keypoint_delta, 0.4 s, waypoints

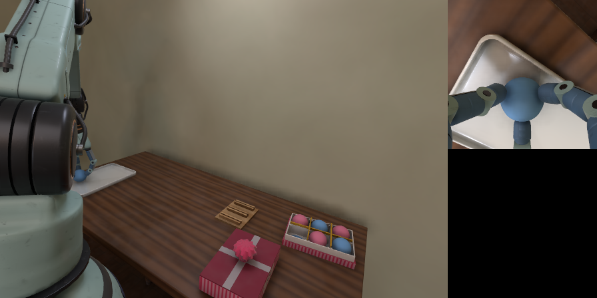R -493 393 782, -1 100 1, 41 0 91, 34, tips 0 -25 146, 22 13 146, -21 12 146. Base. Camera 435, 2 33 94, 100 -7 0

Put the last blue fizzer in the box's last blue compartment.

R502473499506500514493500487t500507498i491495496m508495496 B500500500
